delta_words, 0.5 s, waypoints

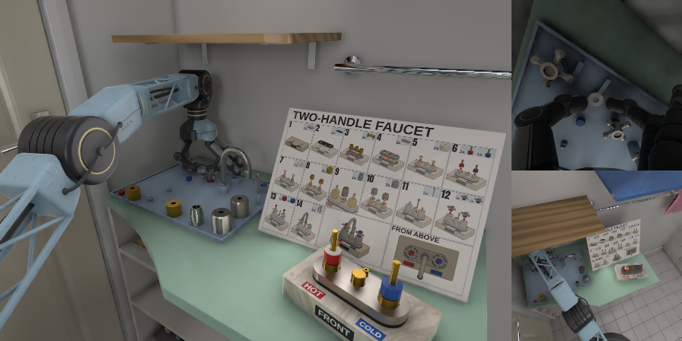R -183 410 942, 0 100 0, 100 0 -6, 28, tips 0 -27 158, 30 125 157, 0 25 160, -30 122 159. Camera 1250, 0 40 92, 100 1 0

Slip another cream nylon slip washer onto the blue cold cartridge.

R down 4 tipaway 0 close 1t500501500i500500500m500499500r500503497
